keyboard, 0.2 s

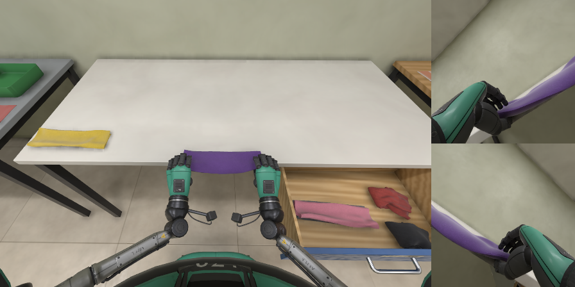R 146 552 335, 0 51 86, 0 -86 51, 24, tips 15 25 124, 21 64 125, 4 64 125, -12 66 121, -27 70 109. L -99 554 341, 0 50 87, 0 87 -50, 23, tips 15 -26 125, 21 -64 125, 4 -64 126, -12 -62 122, -28 -65 109. Base. Head 0 49. Camera 1359, 0 79 61, 100 0 0

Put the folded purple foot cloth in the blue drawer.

R> r2 s2 x9 thumb 0 3 0 index 0 -3 0 middle 0 -3 0 ring 0 -3 0 little 0 -4 0 L> r2 s2 x10 thumb 0 -4 0 index 0 3 0 middle 0 4 0 ring 0 4 0 little 0 3 0
